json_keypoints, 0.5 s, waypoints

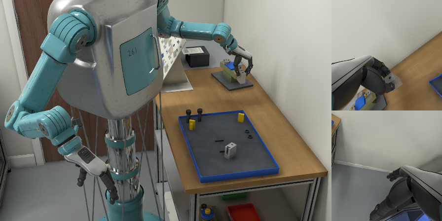R 287 -482 1093, 0 0 -100, 100 0 0, 96, tips 15 -12 123, 21 106 124, 4 106 125. L 309 523 1022, 0 0 -100, -68 -74 0, 19, tips 15 -30 124, 24 -63 125, 7 -64 125. Base. Camera 910 -1150 1888, -44 73 -52, 86 51 -1
{"right": {"points": [286.6, -482.2, 1212.8, 228.6, -482.0, 1092.8, 344.6, -482.0, 1092.9], "thumb": [15.0, -12.0, 123.1], "index": [21.2, 105.6, 124.3], "middle": [4.0, 106.3, 125.3]}, "left": {"points": [308.6, 524.1, 1142.2, 295.5, 509.1, 1022.2, 321.8, 537.8, 1022.1], "thumb": [14.8, -29.8, 124.4], "index": [24.1, -63.2, 125.3], "middle": [7.0, -64.2, 124.9]}, "base": [0.0, 0.0, 0.000]}

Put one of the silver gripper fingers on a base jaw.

{"right": {"points": [286.8, -482.1, 1213.3, 228.7, -482.1, 1093.3, 344.7, -482.1, 1093.3]}, "left": {"points": [248.0, 655.7, 1141.1, 240.5, 647.8, 1021.0, 255.5, 666.4, 1021.2], "thumb": [17.1, -45.5, 119.9], "index": [22.7, -54.6, 122.6], "middle": [6.5, -57.3, 122.1]}}
